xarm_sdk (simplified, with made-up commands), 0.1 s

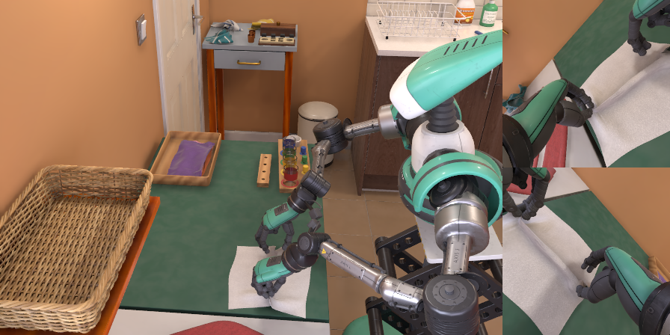R 469 66 817, 0 0 -100, 98 20 0, 36, tips 15 21 124, 24 72 125, 6 73 126, -10 40 66, -21 39 59. L 474 251 821, 0 0 -100, -98 19 0, 0, tips 16 -43 123, 24 -54 125, 6 -53 124, -10 -43 56, -22 -42 51. Base. Camera 430 1236 1782, 8 -85 -52, -100 -10 1
right.set_servo_cartesian([469.0, 66.0, 816.5, -179.7, 0.0, 101.5])
right.set_gripper_position(317)
right.move_thumb(14.9, 21.5, 124.1)
right.move_index(23.8, 71.9, 125.4)
right.move_middle(5.9, 72.8, 125.7)
right.move_ring(-10.0, 40.3, 65.8)
right.move_little(-21.3, 39.5, 59.4)
left.set_servo_cartesian([473.7, 250.5, 821.1, -179.9, -0.2, -101.0])
left.set_gripper_position(0)
left.move_thumb(15.8, -43.1, 122.7)
left.move_index(24.3, -53.8, 125.1)
left.move_middle(6.2, -52.8, 124.2)
left.move_ring(-10.1, -43.0, 56.0)
left.move_little(-22.3, -42.3, 50.9)
base.move(0.0, 0.0, 0.0)

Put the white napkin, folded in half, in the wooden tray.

right.set_servo_cartesian([468.2, 68.0, 806.9, -180.2, 0.1, 101.5])
right.set_gripper_position(316)
right.move_thumb(14.8, 21.6, 124.1)
right.move_index(23.9, 71.8, 125.4)
right.move_middle(5.9, 72.8, 125.6)
right.move_ring(-10.0, 40.3, 66.0)
right.move_little(-21.1, 39.5, 59.4)
left.set_gripper_position(4)
left.move_thumb(16.7, -54.5, 118.1)
left.move_index(22.3, -46.2, 122.1)
left.move_middle(5.8, -47.8, 121.8)
left.move_ring(-10.2, -43.0, 56.8)
left.move_little(-22.0, -42.3, 50.8)
base.move(-0.1, 0.2, 0.0)
